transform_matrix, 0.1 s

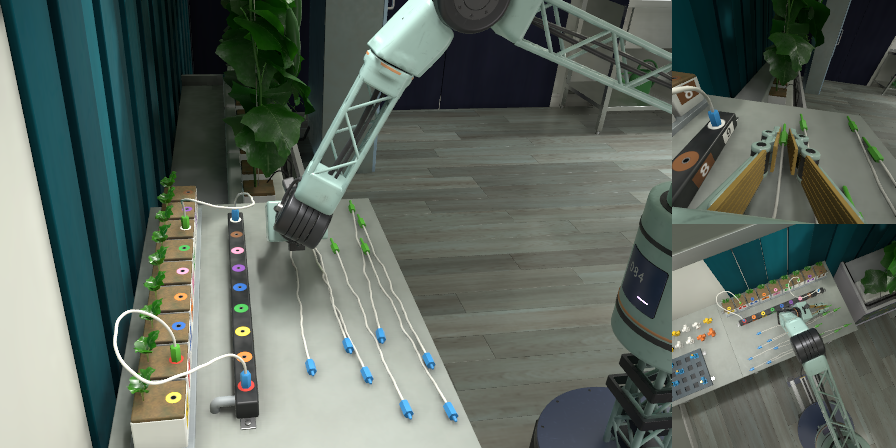R 880 -274 846, 0 -87 -50, -100 0 0, 15. Base. Camera 1007 1041 1583, -16 -86 -49, -99 16 4
matrix: -0.001 -1.000 0.000 0.880 -0.497 0.000 -0.868 -0.274 0.868 -0.001 -0.497 0.846; gripper: 0.015
base: 0.000 0.000 0.000

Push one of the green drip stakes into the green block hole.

matrix: -0.015 -1.000 -0.022 0.882 -0.537 0.027 -0.843 -0.272 0.843 -0.001 -0.537 0.859; gripper: 0.000
